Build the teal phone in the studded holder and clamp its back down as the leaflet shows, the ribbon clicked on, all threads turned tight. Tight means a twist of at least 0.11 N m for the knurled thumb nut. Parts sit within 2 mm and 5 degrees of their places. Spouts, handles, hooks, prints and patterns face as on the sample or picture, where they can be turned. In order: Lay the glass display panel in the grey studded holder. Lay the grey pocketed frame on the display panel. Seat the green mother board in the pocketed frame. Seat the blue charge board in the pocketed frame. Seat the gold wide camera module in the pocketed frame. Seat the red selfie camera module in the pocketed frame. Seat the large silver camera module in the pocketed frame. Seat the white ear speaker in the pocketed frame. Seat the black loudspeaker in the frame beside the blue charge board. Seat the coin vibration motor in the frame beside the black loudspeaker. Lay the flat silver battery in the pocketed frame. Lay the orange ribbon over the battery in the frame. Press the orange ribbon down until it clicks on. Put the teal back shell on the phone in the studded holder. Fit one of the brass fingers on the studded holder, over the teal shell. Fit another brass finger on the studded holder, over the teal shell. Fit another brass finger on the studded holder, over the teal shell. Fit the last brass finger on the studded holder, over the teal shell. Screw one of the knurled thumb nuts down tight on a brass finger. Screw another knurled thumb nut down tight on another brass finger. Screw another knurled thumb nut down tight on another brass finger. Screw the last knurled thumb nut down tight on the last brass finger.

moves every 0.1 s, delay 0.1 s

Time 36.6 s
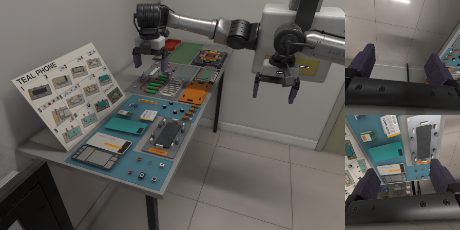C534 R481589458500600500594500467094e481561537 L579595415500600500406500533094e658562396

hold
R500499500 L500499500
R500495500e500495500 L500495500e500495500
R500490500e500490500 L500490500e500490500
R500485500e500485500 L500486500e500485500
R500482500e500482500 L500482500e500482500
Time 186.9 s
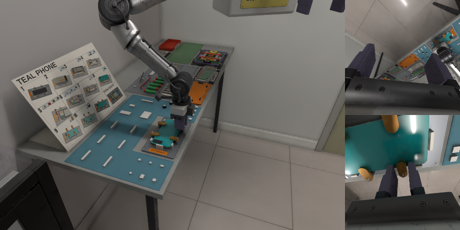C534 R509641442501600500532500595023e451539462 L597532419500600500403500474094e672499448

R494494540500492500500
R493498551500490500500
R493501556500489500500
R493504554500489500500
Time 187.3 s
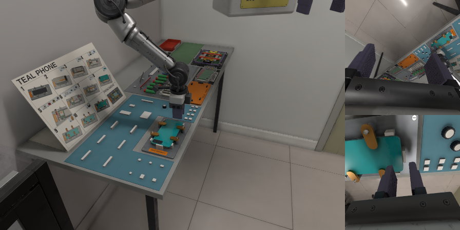C534 R506639460500600500520500598026e446536470 L597532419500600500403500474094e672499448

R494511544501491500500
R496518531501494500500e503511499
R499518516500496500500
R500512505
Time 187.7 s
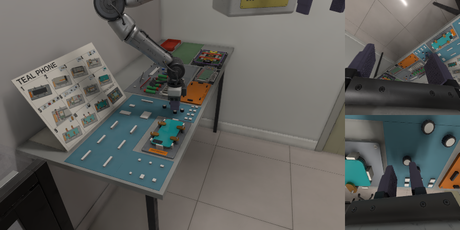C534 R503644477500600500508500600026e447540471 L597532419500600500403500474094e672500448

R499506501
hold
hold
hold
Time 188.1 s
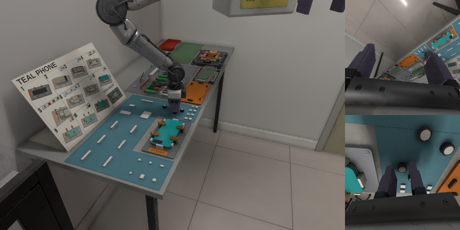C534 R503647477500600500507500600026e447541471 L597532419500600500403500474094e672500448

R500500500
R500502500
R500504500
R500505500
R500506500
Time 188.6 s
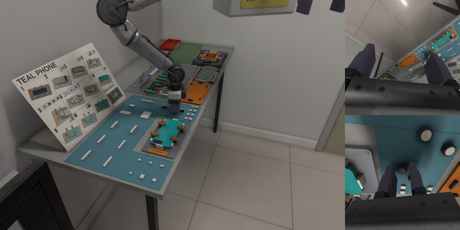C534 R503648477500600500507500600026e448542470 L597532419500600500403500474094e672500448

R500507500
R500507500
R500505500
hold
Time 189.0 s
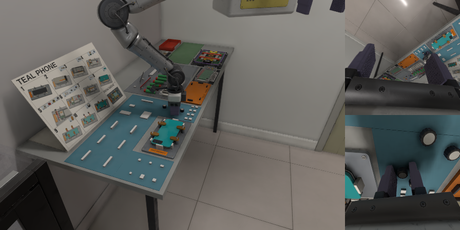C534 R503651477500600500507500600026e449544470 L597532419500600500403500474094e672500448

hold
R500500500500500500485
hold
hold
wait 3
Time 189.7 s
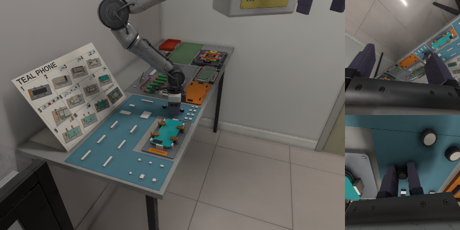C534 R503651477500600500507500600017e449544470 L597532419500600500403500474094e672500448

hold
hold
R500494500
R500487499500499500500
R500476491500496500500
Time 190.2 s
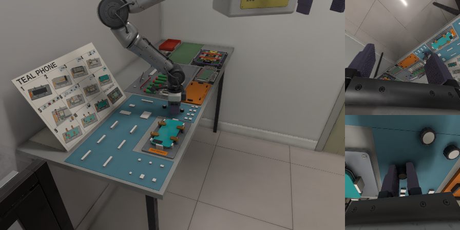C534 R503648477500600500507500600017e448542470 L597532419500600500403500474094e672500448

R500468480500492500500
R500474465500485500500
R501485453500479500500
R501494447500477500500
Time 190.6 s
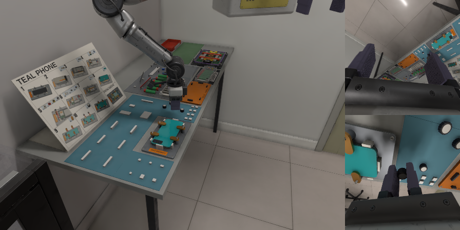C534 R503638463500600500485500599017e446534470 L597532419500600500403500474094e672500448

R501498446500477500500
R501500445499477500500
R501500446499476500500e511503479
R501500447500476500500e512502477
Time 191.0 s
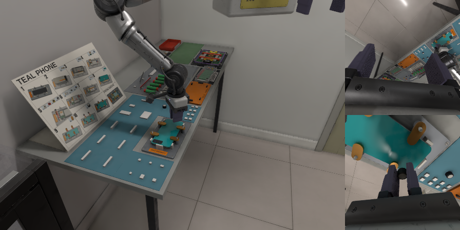C534 R504637440501600500452500588017e450535462 L597532419500600500403500474094e672499448

R500500451500478501500e513503478
R500501465500484501500
R500503480500491500500
R500507492499496500500
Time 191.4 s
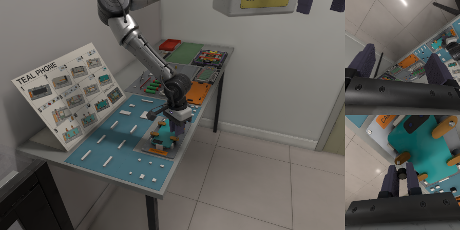C534 R505638424500600501433499574017e454536455 L597532419500600500403500474094e672499448

R500508498
R500506500500500500500
hold
hold
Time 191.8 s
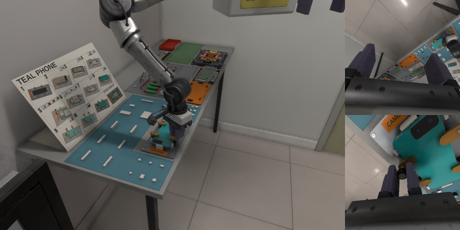C534 R505640423500600500432500573017e455537454 L597532419500600500403500474094e672499448

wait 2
R500502500
R500504500
R500505501
R500505501
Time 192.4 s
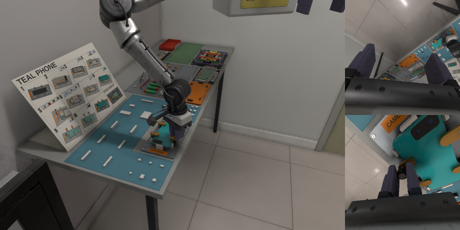C534 R505641423500600500432500573017e456538454 L597532419500600500403500474094e672499448

R500503500
hold
hold
R500500500500521500500
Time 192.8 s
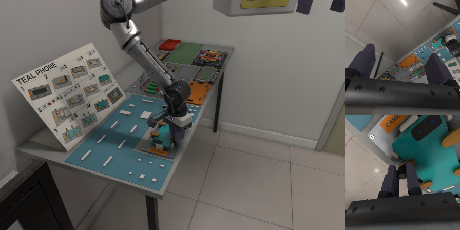C534 R505642423500600500432500573017e456539454 L597532419500600500403500474094e672499448

R500500500500542500500
R500500500500550500500
R500500500500547500510
R500500500500530500503
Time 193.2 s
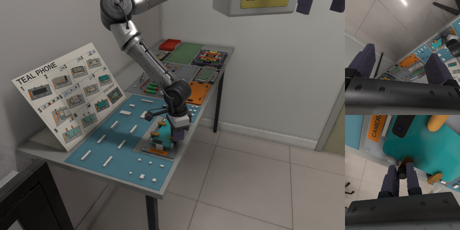C534 R505642423500600500484500599017e455540456 L597532419500600500403500474094e672499448

R498500500500511500500
R493500501
R488500500
R489500498
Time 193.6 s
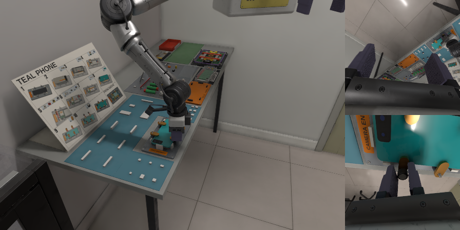C534 R503643423500600500502500600025e454540457 L597532419500600500403500474094e672499448

R495500496
R514500496e506503491
R530500497e512508485
R527499500499500500500
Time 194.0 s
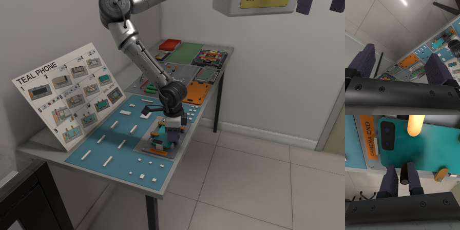C534 R505643423500600501502499600021e456541454 L597532419500600500403500474094e672500448

R510499505
R484500507
R468500504
R473500500
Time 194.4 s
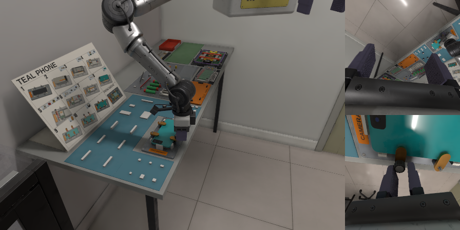C534 R506642423500600499502501600021e454539457 L597532419500600500403500474094e672499448

R491500495
R516500494
R533500496
R527500500
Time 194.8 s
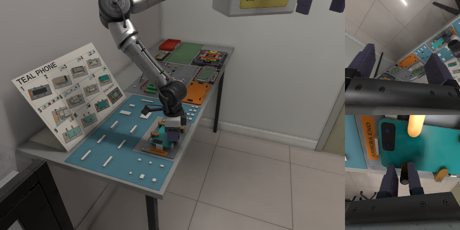C534 R505643423500600500502500600021e456541455 L597532419500600500403500474094e672499448

R509500505
R483500507
R467500504
R473500500
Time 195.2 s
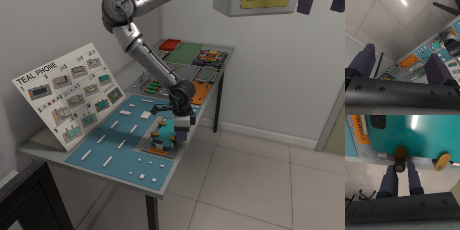C534 R506642423500600499502501600021e454540457 L597532419500600500403500474094e672499448

R491500495
R517500494
R533500496
R527500500
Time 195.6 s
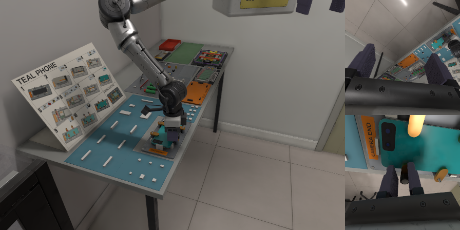C534 R505642423500600500502500600021e456541455 L597532419500600500403500474094e672499448

R509500505e502500497
R483500506
R467500504
R473500500
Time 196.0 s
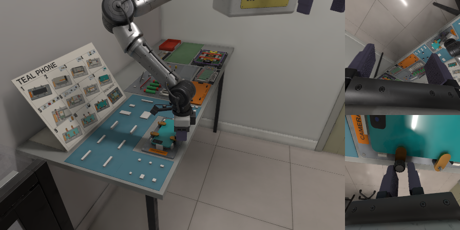C534 R506642423500600499502501600021e454539457 L597532419500600500403500474094e672499448

R492500495
R517500494
R532500496
R527500500
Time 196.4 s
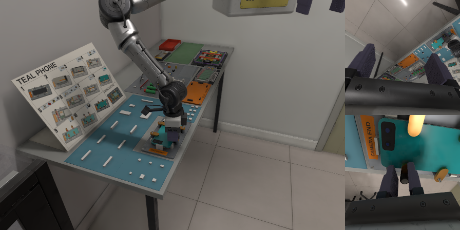C534 R505643423500600500502500600021e456541455 L597532419500600500403500474094e672499448

R509499505
R483500506
R467500504
R473500500
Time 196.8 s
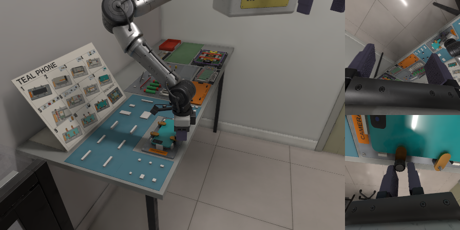C534 R506642423500600499502501600021e454540457 L597532419500600500403500474094e672499448

R491500495
R517501494
R533500496
R527500501e509506489
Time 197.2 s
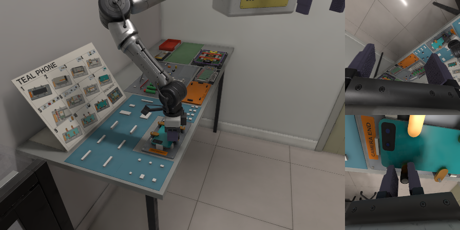C534 R505643423500600500502500600021e456541455 L597532419500600500403500474094e672499448

R509500505
R483500506
R468500504
R473500500
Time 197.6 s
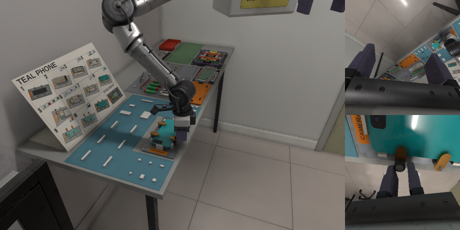C534 R506642423500600499502501600021e455539456 L597532419500600500403500474094e672499448

R490500495
R516500494
R532500496
R527500500
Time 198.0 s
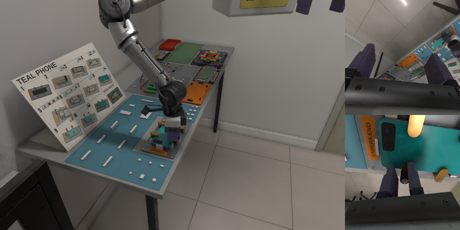C534 R505643423500600500502500600021e456541455 L597532419500600500403500474094e672499448

R509499505
R484500507
R468500505
R475500502
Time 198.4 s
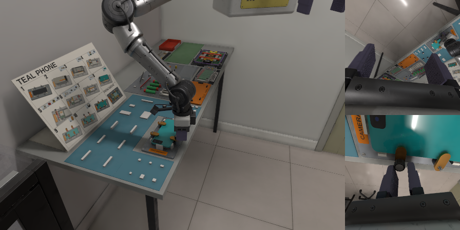C534 R506642423500600499502501600021e454540457 L597532419500600500403500474094e672499448

R492501499
R507501498
R513500498
R509500499
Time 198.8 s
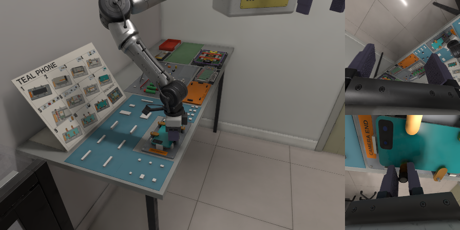C534 R504642423500600500502500600020e455540456 L597532419500600500403500474094e672499448

hold
hold
R500500500500500500487
hold
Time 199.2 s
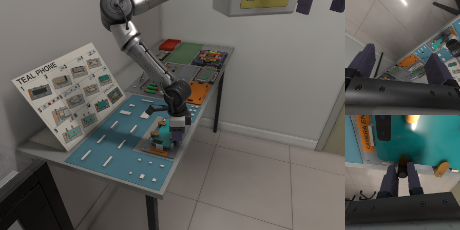C534 R505643423500600500502500600020e455540456 L597532419500600500403500474094e672499448

hold
hold
hold
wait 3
R500500500500522500500
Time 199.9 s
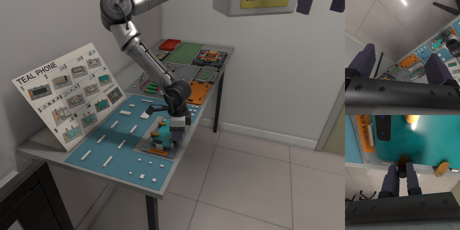C534 R505643423500600500502500600017e455540456 L597532419500600500403500474094e672499448

R500500500500541500500e500502501
R500500500500531500500
R500500500500512500500
hold
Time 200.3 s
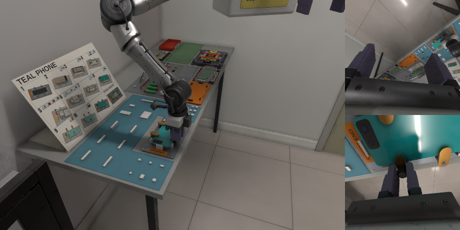C534 R505643423500600500540500592017e455541456 L597532419500600500403500474094e672500448

hold
R500500500500519500500
R500500500500539500500
R500500500500547500500
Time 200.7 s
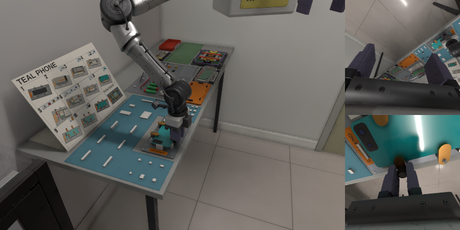C534 R505643423500600500557500582018e455542457 L597532419500600500403500474094e672500448

R500500501500544500500
R500500501500527500500
R500500501500510500500
hold
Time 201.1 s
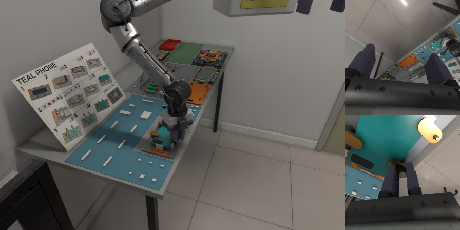C534 R505643423500600500590500544016e455543458 L597532419500600500403500474094e672500448

hold
R500500500500500500510
R500500500500500500507
hold
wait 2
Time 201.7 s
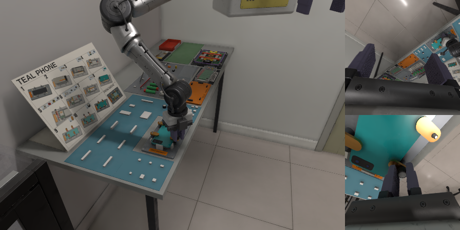C534 R505643423499600500590500544024e455543458 L597532419500600500403500474094e672500448

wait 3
R500499500
R500497500
R500493500
R500489502500500500503
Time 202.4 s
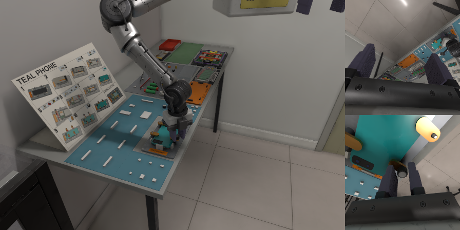C534 R505642423499600500590501544023e454542458 L597532419500600500403500474094e672500448

R501490511500499500500
R503493523500497500500
R505497538500495500500
R506500548500494500500e492493511
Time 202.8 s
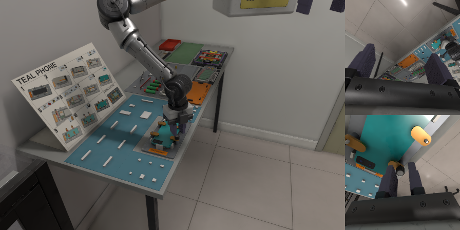C534 R506638430499600500589501546026e451539462 L597532419500600500403500474094e672500448

R507501553501493500500
R507500553500493500500
R507500554500493500500
R507500554501493499500
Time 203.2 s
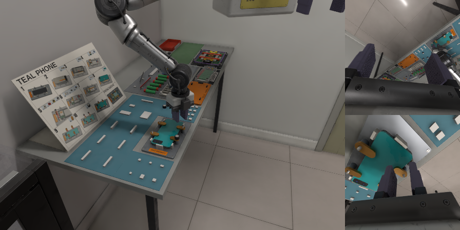C534 R508638453499600499583501555026e448538467 L597532419500600500403500474094e672500448

R507502553501493499500
R507506551500493500500
R506514541500495500500
R504521528500496500500
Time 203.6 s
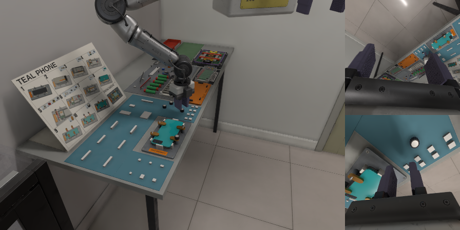C534 R510640475500600500577500564026e448543471 L597532419500600500403500474094e672500448

R502519514
R500512504
R499506500
hold
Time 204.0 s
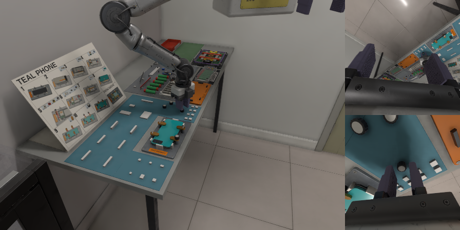C534 R511647481500600500576500565026e450547471 L597532419500600500403500474094e672500448

hold
hold
R500502500
R500505500
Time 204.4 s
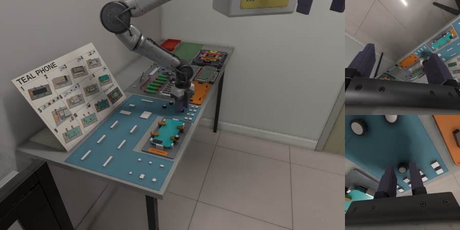C534 R511647481500600500576500565026e450548471 L597532419500600500403500474094e672500448

R501507500
R501507499
R500506499
R500505500
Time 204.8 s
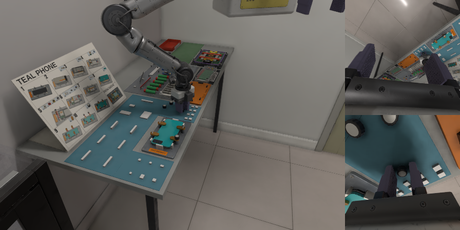C534 R511650481500600500576500565026e451550471 L597532419500600500403500474094e672500448

hold
hold
R500500500500500500485
hold
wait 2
